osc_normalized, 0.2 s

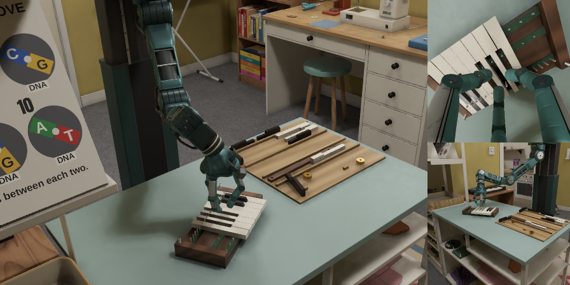R 625 -168 86, 8 -6 -99, -51 -86 1, 24, tips 0 -21 153, 17 10 153, -17 10 152. Base. Camera 1498 -779 836, -73 50 -47, 59 80 -6

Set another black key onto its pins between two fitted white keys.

[-0.095, 0.230, 0.037, -0.001, 0.021, 0.000, 0.63, 0.000, 0.000, 0.000, 0.000, 0.000, 0.000, 0.000, 0.000, 0.000, 0.000, 0.000, 0.000]
